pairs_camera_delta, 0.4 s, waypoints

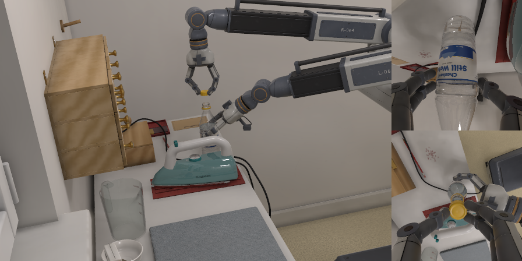R 27 -136 1843, 11 92 39, 99 -5 -15, 21, tips 0 -19 144, 12 20 146, -12 18 146. L 47 0 1901, -69 52 49, -30 41 -86, 68, tips 0 43 146, 12 -43 147, -12 -42 147. Camera 867, -11 -91 -39

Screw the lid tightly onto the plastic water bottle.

R: position x=+0 y=+3 z=+2 rotation rx=+0.4 ry=+0.4 rz=+0.3 grip=-14 thumb thumb_x=+0 thumb_y=+26 thumb_z=-13 index index_x=+0 index_y=-23 index_z=-9 middle middle_x=+0 middle_y=-20 middle_z=-8 | L: position x=+0 y=+0 z=+0 rotation rx=+0.7 ry=-0.1 rz=+0.2 grip=-10 thumb thumb_x=+0 thumb_y=-3 thumb_z=+0 index index_x=+0 index_y=+6 index_z=+0 middle middle_x=+0 middle_y=+8 middle_z=+0
